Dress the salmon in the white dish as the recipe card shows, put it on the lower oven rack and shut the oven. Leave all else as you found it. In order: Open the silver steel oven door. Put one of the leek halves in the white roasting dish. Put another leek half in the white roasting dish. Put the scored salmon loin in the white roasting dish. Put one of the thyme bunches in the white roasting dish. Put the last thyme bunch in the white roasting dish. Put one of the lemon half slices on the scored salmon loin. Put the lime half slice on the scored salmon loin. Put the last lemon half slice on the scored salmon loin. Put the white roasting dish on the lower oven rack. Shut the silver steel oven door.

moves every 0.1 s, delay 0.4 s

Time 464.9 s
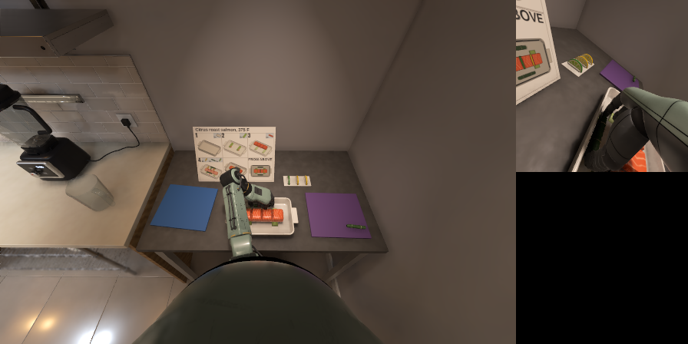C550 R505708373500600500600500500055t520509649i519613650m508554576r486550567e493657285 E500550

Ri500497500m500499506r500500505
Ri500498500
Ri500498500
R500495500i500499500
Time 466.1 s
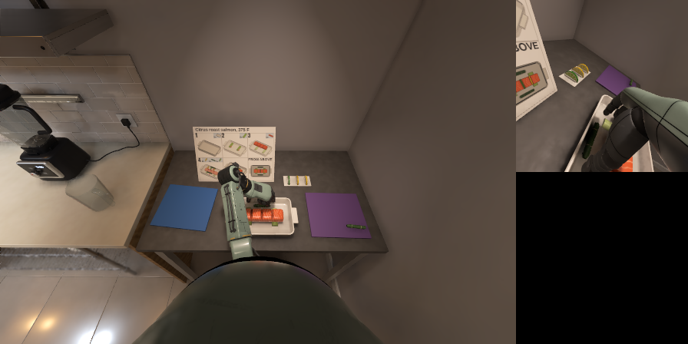C550 R505696373500600510600500500070t519496649i520616650m508553589r487548579e493658282 E500550

R500500500500500500500
R500500500
R501497499502501500500t500499500i500501500
R502490498506502500500
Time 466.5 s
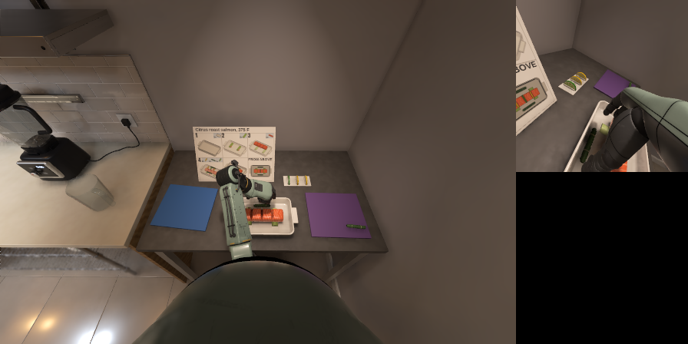C550 R505691373500599517600500500070t519496649i520617650m508553589r487548579e493660279 E500550

R513489494508502499500
R532493488507502499500
R545497483506501500500
R550500481506501500500
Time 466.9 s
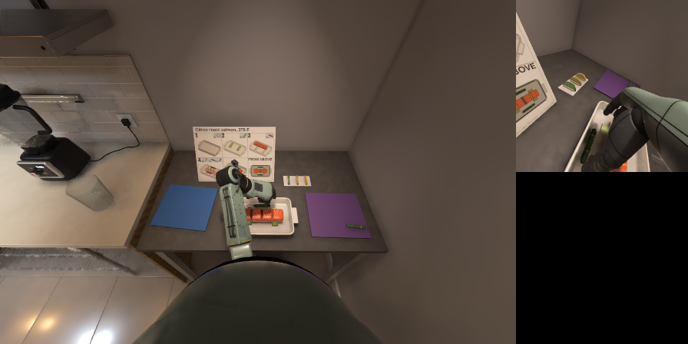C550 R505690373500598519600500499071t519495649i519617650m508553589r487548579e494660278 E500550

R551501482506502499500
R550500482505502499500
R550500482505501499500
R550501482505502499500
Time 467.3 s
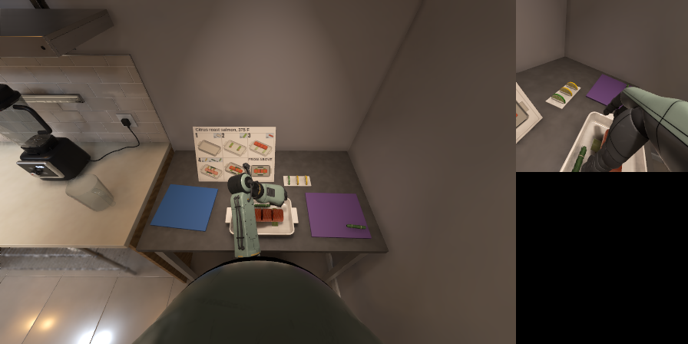C550 R520687368501595530600500497071t519495649i519618650m508553589r487548579e498663270 E500550

R551501481505502499500
R551500481505502498500
R550500482505502498500
R550501482506502499500
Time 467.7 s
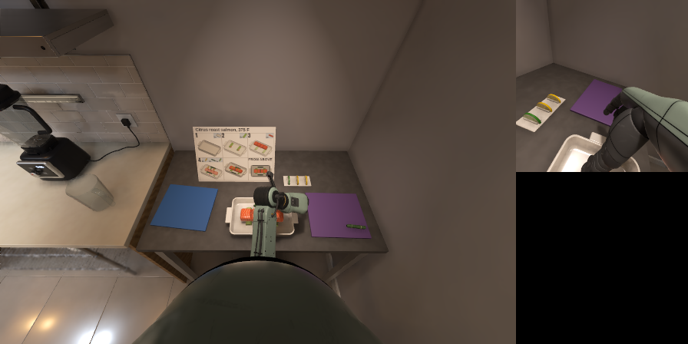C550 R543687360501593537600500495071t519495649i519618650m508553589r487548579e503665258 E500550

R550501482506502499500
R551501482505502498500
R551501482505502498500
R551501482505502499500
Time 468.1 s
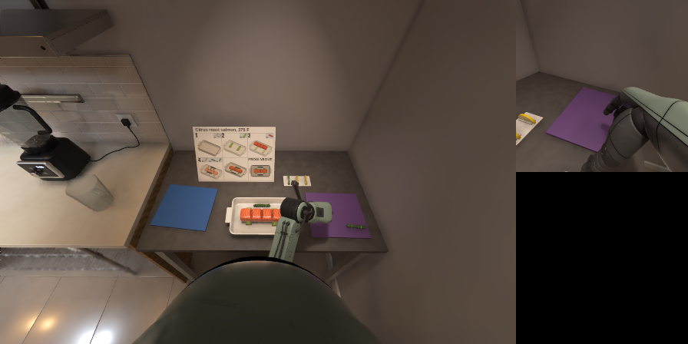C550 R565687353503590544600500493071t519495649i519618650m508553589r487548579e504666251 E500550

R551501482505502499500
R551500482505502499500
R547505483504502499500
R540515486504502499500
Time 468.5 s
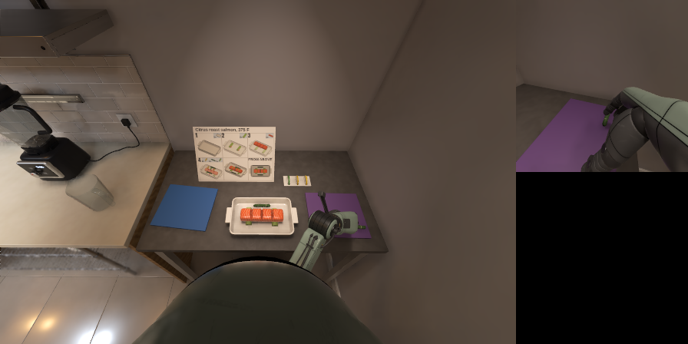C550 R588687345504586551600500491071t519495649i519618650m508553589r487548579e505666249 E500550

R527522491
R511524496501501499500
R502519499
R499510500
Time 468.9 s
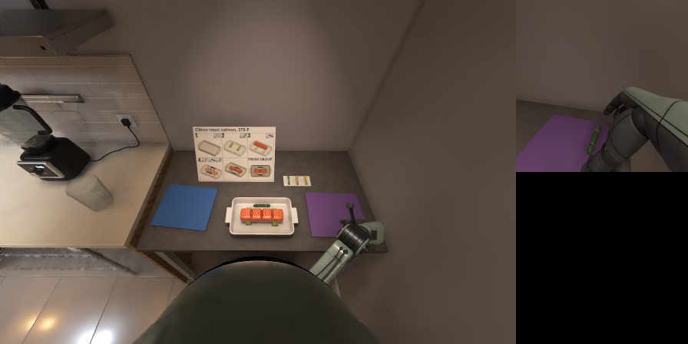C550 R609689338505582557599501490071t519495649i519618650m508553589r487548579e510666251 E500550

hold
hold
hold
hold
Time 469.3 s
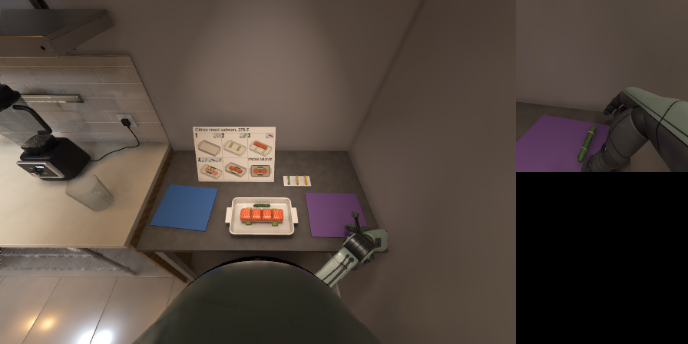C550 R614697336506581559599500489071t519495649i519618650m508553589r487548579e512665251 E500550

R500507505t500502500i500498500
R501514511i500496501
R502519514t500499500i500499500
R502521515t500499500i500499500
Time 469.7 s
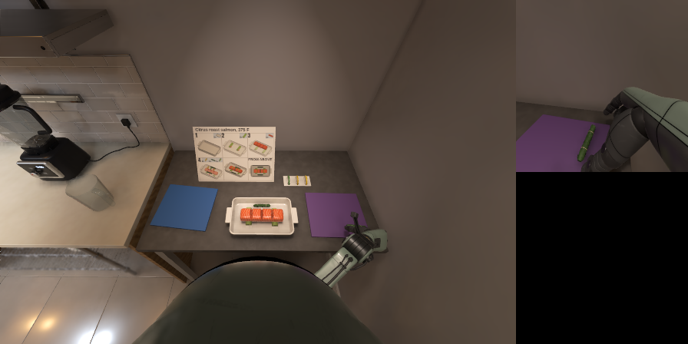C550 R614697336507581558599500489071t519495649i519618650m508553589r487548579e511666251 E500550

R502517513t500503500i500496500m500500499r500500499
R501511509t500500499i500501500m500500501r500500501
R499506504t500499500i499500500
Rt500499500i500503500m500500501r500500501
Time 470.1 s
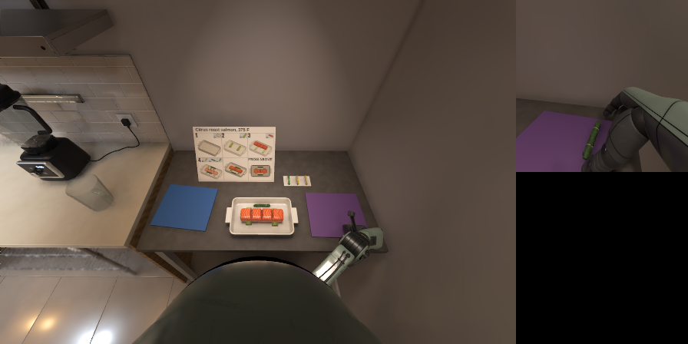C550 R614704341506581558599500489070t519495649i520615650m508553589r487548579e513665253 E500550

hold
hold
hold
Rt500503500i500497500
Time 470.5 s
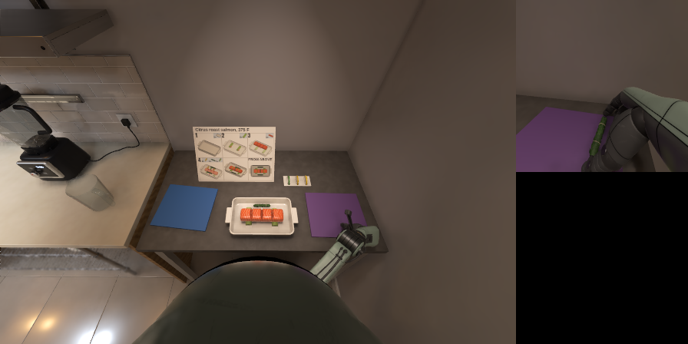C550 R615708344507581558599500489069t520495649i519615650m508553590r487548580e515665255 E500550

hold
Rt500504500i500497500
Rt499504500i500497500
Rt499504500
Rt499504500i500502500
Rt499504500
Rt499504500
Rt499504500i500501500
Rt499504500i500501500
Rt499504500
Rt499504500i500501500
Rt499504500
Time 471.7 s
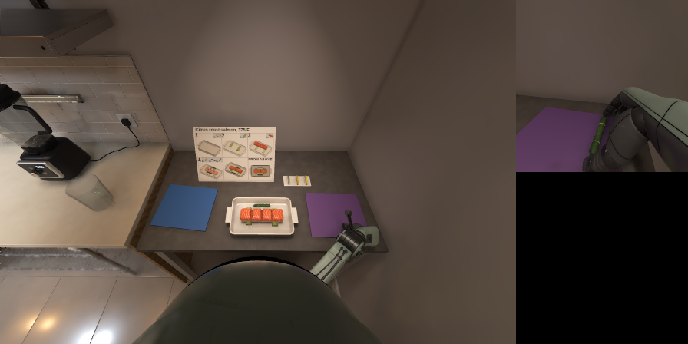C550 R615708344506581558599500489061t521504649i519615650m508553590r487548580e515665255 E500550

Rt499504500i500501500
Rt499504500
Ri500501500
Rt499504500
hold
Ri500501500
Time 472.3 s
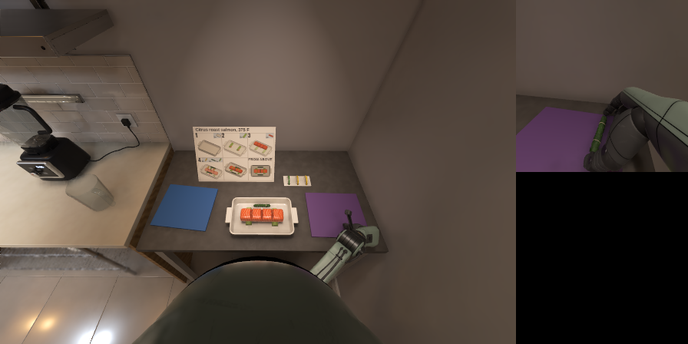C550 R615708344506581558599501489059t521507649i519616650m508553590r487548580e515665255 E500550

Rt498503500
hold
hold
Ri500501500
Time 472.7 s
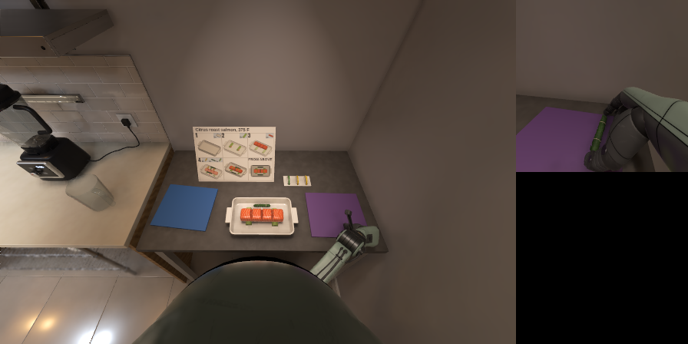C550 R615708344506581558599501489057t521509649i519617650m508553590r487548580e515665255 E500550

Rt498503500
hold
Rt499499500
Rt499503500i500496501m500500498r500500498
Rt499507500i500492502m500499496r500500496
hold
Ri500495501m500500496r500500496
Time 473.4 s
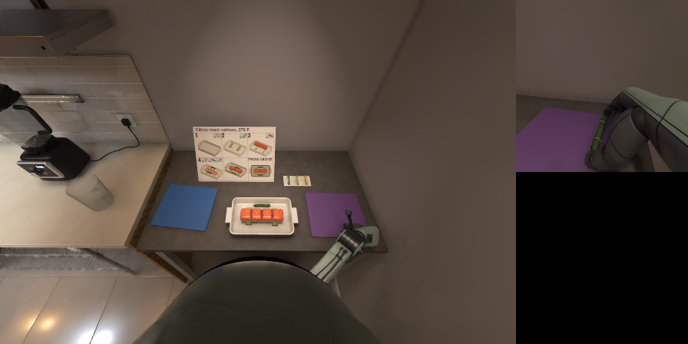C550 R615708344506581558599501488056t521511649i519620650m508553590r487548580e515665255 E500550

Rm500500496r500500497
Rt499506500m500500496r500500497
Rm500500496r500501497
Ri501496501m500500496r500501497
Rm500500496r500501497
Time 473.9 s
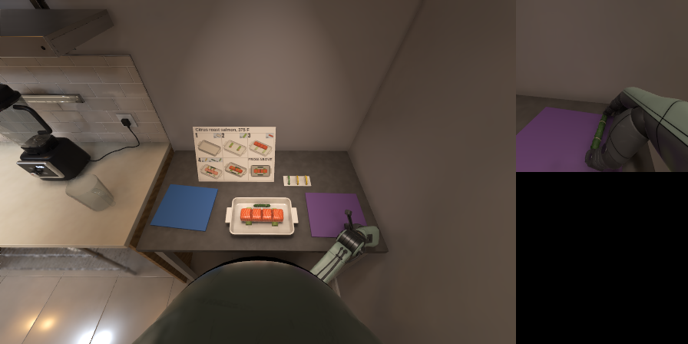C550 R615708344506581558599500488052t521513649i519615651m508552586r487548576e515665255 E500550

Rt499506499m500500496r500501497
R501499500m500501497r500501497
R501489500r500501498
R499476500t499506500i499495501m500502499r500501498
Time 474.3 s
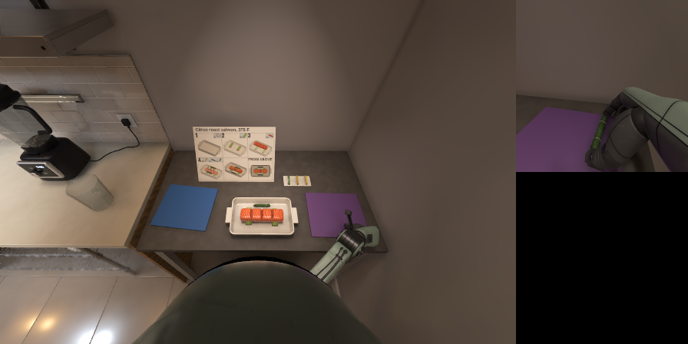C550 R615708344506581558599501489051t521513649i519614651m508552580r487549572e515665255 E500550

R493464500t500506500r500502499
R485459500499499500500i500494501
R469471500497499500500t501506500
R454487500496498500500
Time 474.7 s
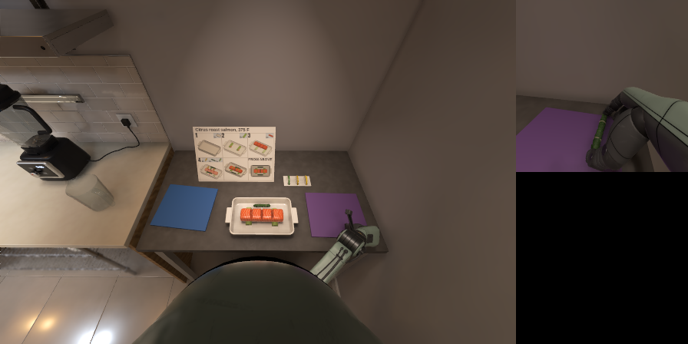C550 R615706344506581558599501488051t520514649i520615651m508553576r487550568e515665255 E500550

R447496500496498500500
R446499500496498501500
R446500499496498501500
R446501499496498501500
